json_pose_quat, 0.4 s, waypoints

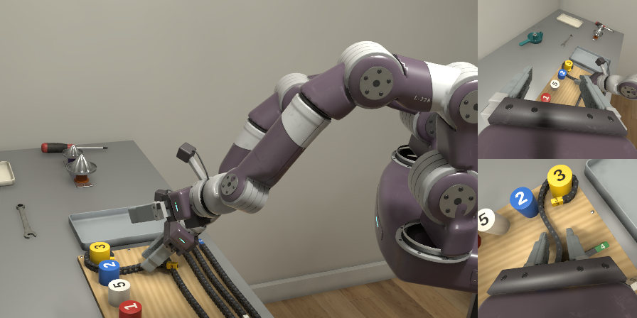R 626 -13 23, 63 16 -76, 25 -97 0, 36. L 561 181 262, 77 -43 -48, -51 -86 -5, 94. Camera 260 1303 864, 13 -91 -39, -98 -17 9
{"right": {"position": [0.626, -0.013, 0.023], "rotation": [0.042, -0.931, -0.119, -0.342], "gripper": 0.036}, "left": {"position": [0.561, 0.181, 0.262], "rotation": [0.113, 0.827, -0.241, 0.496], "gripper": 0.094}}

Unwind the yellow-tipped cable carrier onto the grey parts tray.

{"right": {"position": [0.626, -0.014, 0.024], "rotation": [0.038, -0.930, -0.119, -0.345], "gripper": 0.000}, "left": {"position": [0.561, 0.180, 0.262], "rotation": [0.112, 0.826, -0.241, 0.496]}}
